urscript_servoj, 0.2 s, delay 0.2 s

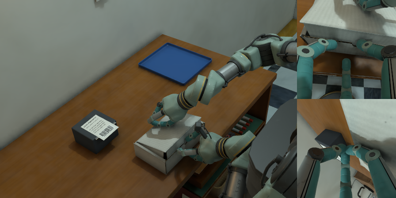R joints 66 23 -87 103 47 -78 -25, 594 4 89, 67 27 -69, -62 72 -31, 0, tips 0 -9 145, 4 4 145, -9 2 146. L joints 18 12 -63 127 10 -118 -137, 439 23 66, 84 -1 -55, 33 -79 52, 40, tips 0 29 147, 24 -14 147, -23 -14 146. Torso joints 410. Base. Camera -29 674 963, 53 -55 -65, -77 -63 -9
servoj([1.1543, 0.3937, -1.5257, 1.7986, 0.8264, -1.3691, -0.4436]) # right
rq_move(255) # right
set_thumb([0.000, -0.009, 0.145]) # right
set_index([0.004, 0.004, 0.145]) # right
set_middle([-0.009, 0.002, 0.146]) # right
servoj([0.3062, 0.2022, -1.0952, 2.2099, 0.1799, -2.0576, -2.3926]) # left
rq_move(183) # left
set_thumb([0.000, 0.029, 0.147]) # left
set_index([0.024, -0.014, 0.147]) # left
set_middle([-0.023, -0.014, 0.146]) # left
set_torso([0.410])
set_base([0.000, 0.000, 0.0000])

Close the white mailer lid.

servoj([1.0172, 0.4059, -1.5483, 1.8668, 0.3983, -1.3997, -0.3410]) # right
set_thumb([0.000, -0.006, 0.144]) # right
set_index([0.002, 0.003, 0.144]) # right
set_middle([-0.006, 0.001, 0.144]) # right
servoj([0.2738, 0.1922, -1.1049, 2.2564, 0.1646, -2.1019, -2.3931]) # left
rq_move(186) # left
set_thumb([0.000, 0.028, 0.146]) # left
set_index([0.023, -0.014, 0.146]) # left
set_middle([-0.023, -0.014, 0.147]) # left
set_base([0.000, 0.000, 0.0001])
